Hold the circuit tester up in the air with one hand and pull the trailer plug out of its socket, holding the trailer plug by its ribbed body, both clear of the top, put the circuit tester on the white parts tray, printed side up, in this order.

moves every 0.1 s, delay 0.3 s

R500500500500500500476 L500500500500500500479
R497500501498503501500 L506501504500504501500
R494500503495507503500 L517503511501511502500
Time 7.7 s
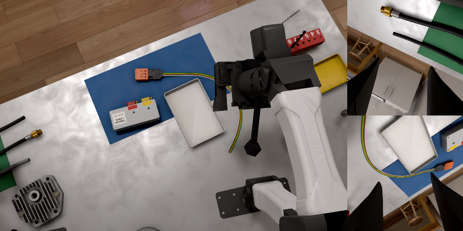C577 R533688298471593524405475484075 L386697280513583554415538463075

R488500506491512506500 L531505520502520504500
R481499508487517508500 L543506529503529505500
R477499510484522509500 L552507534505535506500
R474498511481524509500 L555508537506537506500
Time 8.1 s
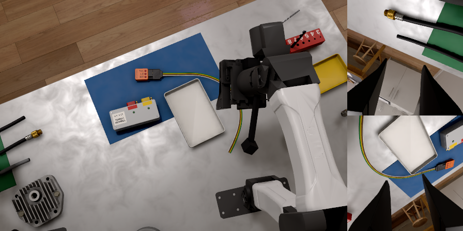C577 R532688299471593522404472491051 L390698283517583553412537471054

R473498512480525509500 L558509536507538506500
R472498512479525508500 L561510538507538506500
R472499511478525506500 L561510537507538505500
R472499511478525505500 L559510536508538504500
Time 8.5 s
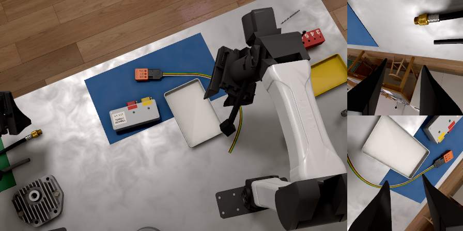C577 R523688303465593511410463524051 L409701295533582547406530514054

R472499511477526504500 L558510534509539503500
R473499511477526503500 L558509533509538502500
R473499511477525502500 L559508533509538502500
R474499511477524501500 L559508533509538501500
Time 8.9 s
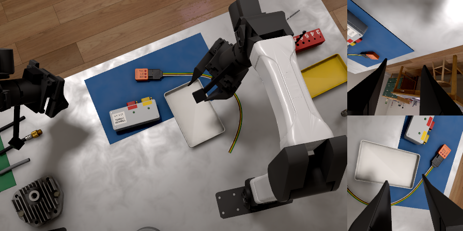C577 R513687307459591498428469561051 L430704309548580535423521560054

R476499511478522501500 L557509531509537501500
R478499509480520500500 L553510527508534500500
R482499507484517499500 L545510522506529499500
R485500505487513499500 L535508517504522499500
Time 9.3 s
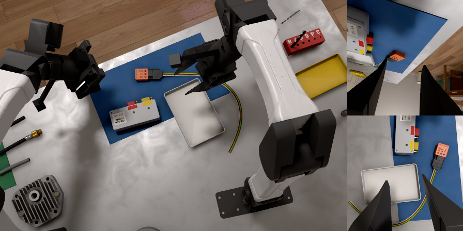C577 R504687311454588486453490588051 L452707322560578519460509591054

R491500503492508499500 L521506509502514499500
R495500502 L510504504
R498500501498501500500 L504503500500502500500
hold
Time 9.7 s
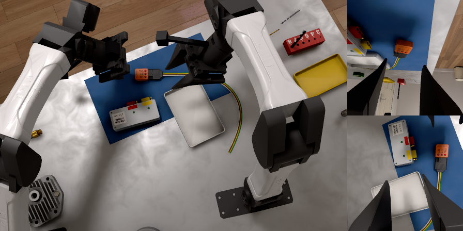C577 R498687314452585479472508596051 L467709331564577504493500600054

hold
L502503499
L505505499499501499500
L508509498
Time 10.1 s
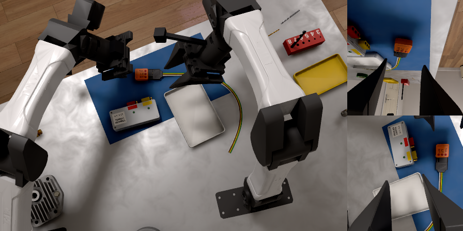C577 R497687314452585478474510596051 L468710332565576503496500600054

L513517498497500497500
L517524497496499496500
L517526498
L514525498498500498500
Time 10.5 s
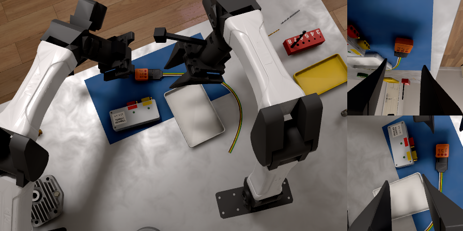C577 R497687314452585478473510596051 L470711331565576502497500600054

L510521500
L507518499
L504514499
L503510498
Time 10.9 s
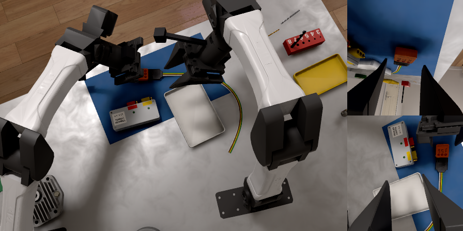C577 R497687314452585478473510596051 L476719331568573501496503600054

L502507498
hold
hold
L501505498498500500460
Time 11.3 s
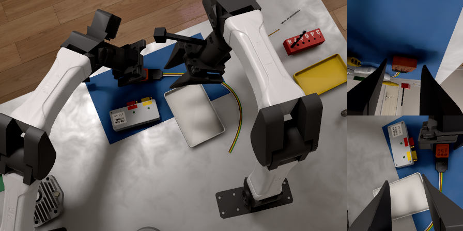C577 R497687314452585478473510596051 L477722331568573501496502600054

L501505498498500500460
L502504498499500500460
L502503498499500500490
L501503499499500500490
